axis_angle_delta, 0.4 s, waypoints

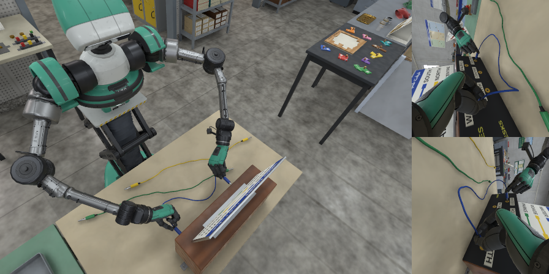R 611 -156 54, 63 6 -77, -10 99 0, 0, tips 15 36 125, 16 56 126, 7 44 74, -10 40 66, -22 39 59. L 610 125 116, 62 -1 -78, 0 100 -2, 0, tips 15 -36 124, 16 -56 126, 7 -44 74, -10 -40 66, -22 -40 59. Base. Camera 843 -329 991, -38 49 -78, 71 70 9

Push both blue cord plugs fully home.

right position: 0.0 0.0 0.0; gripper: 0.0; thumb: 0.1 1.2 -0.4; index: 0.2 -1.3 -0.3; middle: 0.0 0.0 -0.2; ring: 0.0 0.0 -0.3; little: 0.1 0.0 -0.2
left position: 0.0 0.0 0.1; thumb: 0.1 -1.0 -0.3; index: 0.2 1.2 -0.3; middle: 0.0 0.0 -0.2; ring: 0.0 0.0 -0.2; little: 0.1 0.0 -0.2
